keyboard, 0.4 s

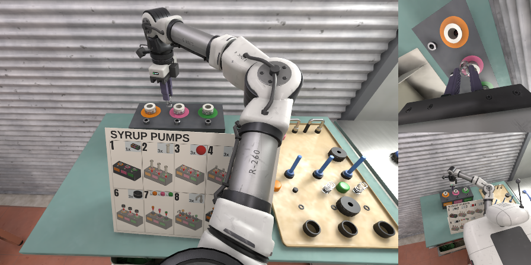R -111 354 562, 1 100 0, 27 0 96, 20. Base. Camera 566, 0 69 72, 100 0 0

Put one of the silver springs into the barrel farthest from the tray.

> a64 w9 x20
